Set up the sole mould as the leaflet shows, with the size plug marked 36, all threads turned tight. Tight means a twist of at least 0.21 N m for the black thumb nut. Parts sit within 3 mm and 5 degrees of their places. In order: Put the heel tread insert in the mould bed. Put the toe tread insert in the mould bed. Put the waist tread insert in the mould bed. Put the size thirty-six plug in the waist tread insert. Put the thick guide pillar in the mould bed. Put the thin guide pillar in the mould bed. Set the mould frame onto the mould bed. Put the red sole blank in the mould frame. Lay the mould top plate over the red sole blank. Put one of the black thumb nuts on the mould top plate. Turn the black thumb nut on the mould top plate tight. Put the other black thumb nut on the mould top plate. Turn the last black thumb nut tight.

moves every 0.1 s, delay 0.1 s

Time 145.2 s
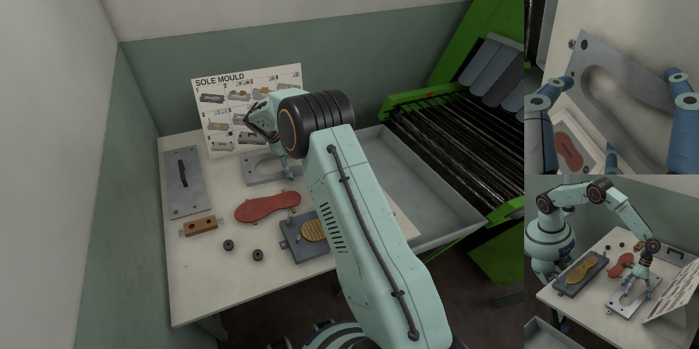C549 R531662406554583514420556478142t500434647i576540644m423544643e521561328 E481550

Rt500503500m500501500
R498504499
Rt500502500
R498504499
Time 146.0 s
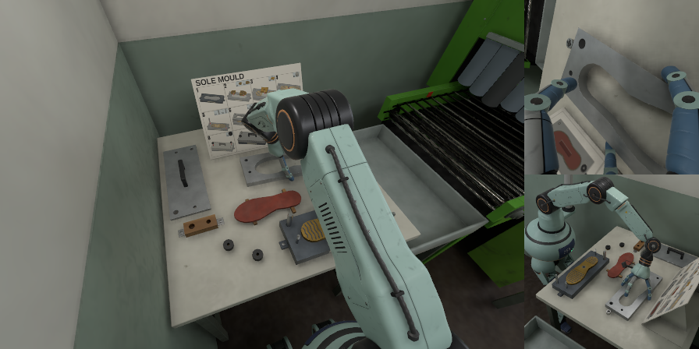C549 R530662406554583514420556478141t500436647i576537645m422541643e521561329 E481550

Rt500529498i450479504m549476505
R501505500i451482503
Rt500507499m547483504
Rt500500501m547485503
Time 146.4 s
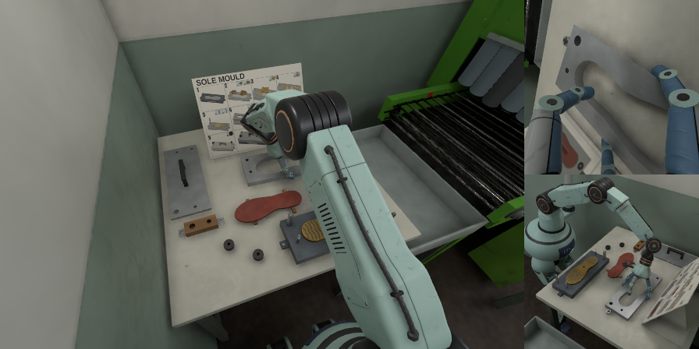C549 R529663405553583514419555478108t500466646i571525647m428529646e521561328 E481550

Rt500499500
hold
hold
hold
hold
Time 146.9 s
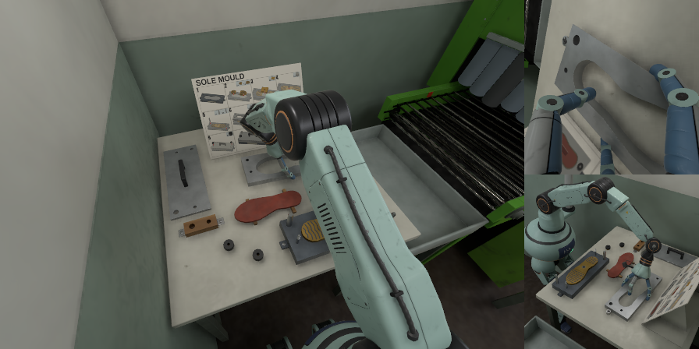C549 R529663405553583514419555478108t500466646i571524647m428528646e521561328 E481550

hold
R502497501
R503492501
R502486501
R500479500
R498476499m547486503
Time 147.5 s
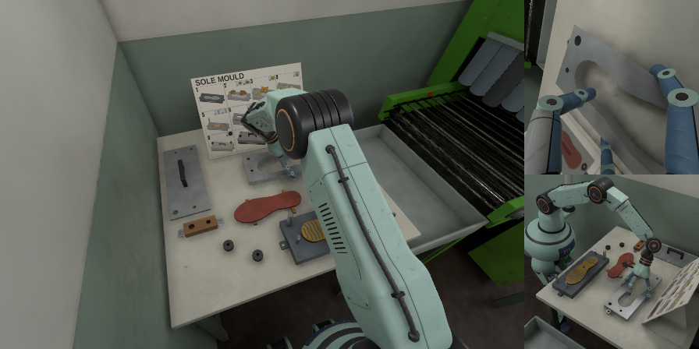C550 R530659405554583514420556479108t500466646i571525647m428528646e521559327 E481550

R499479498
R499487499
R499493499
hold
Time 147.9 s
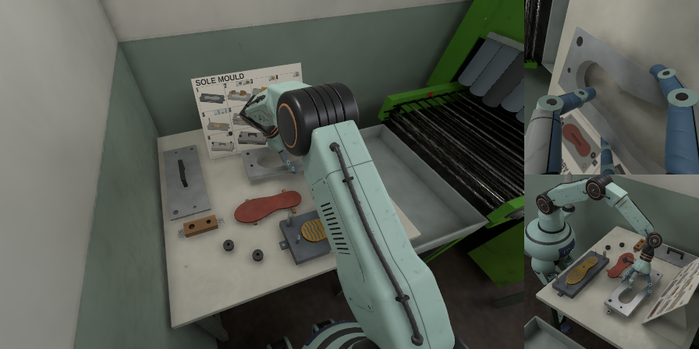C550 R530655405555582515420557479108t500466646i571525647m428528646e521557326 E481550

hold
hold
hold
hold
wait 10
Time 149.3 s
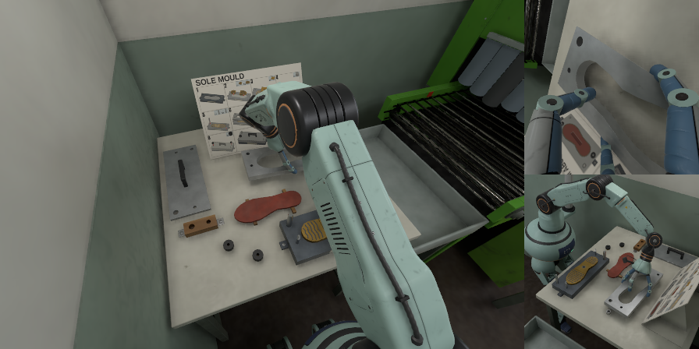C550 R530655405555582515420557479108t500466646i571525647m428528646e521557326 E481550

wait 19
R500490496500503501500
R502485493500508501500
R503483489500513501500
R504486486500516501500
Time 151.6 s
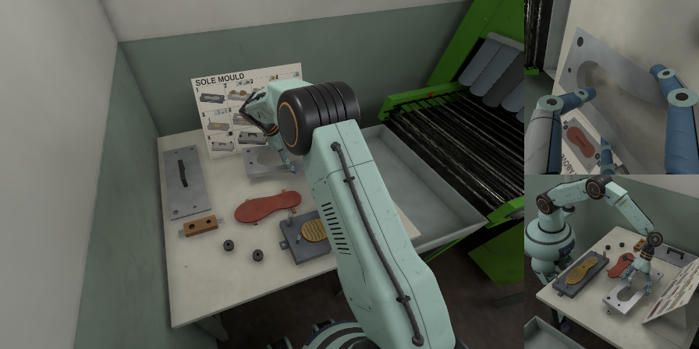C550 R531652403556582510419557485108t500466646i570525647m428528646e521556325 E481550

R505488484500517501500
R505489484500518500500
R505489484500518500500
R505490484500518501500
